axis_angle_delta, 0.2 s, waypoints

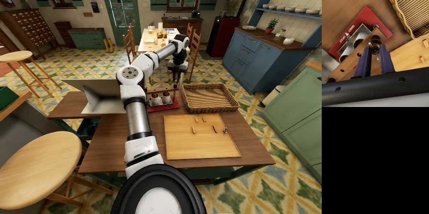R 864 -131 212, 0 1 -100, -39 -92 -1, 18. Base. Camera 250 -3 609, 68 -3 -73, -4 -100 0

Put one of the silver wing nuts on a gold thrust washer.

position: 0.0 0.0 -0.4; rotation: -0.80 -0.52 -0.29 0.1; gripper: 0.0
base: 0.0 0.0 0.0
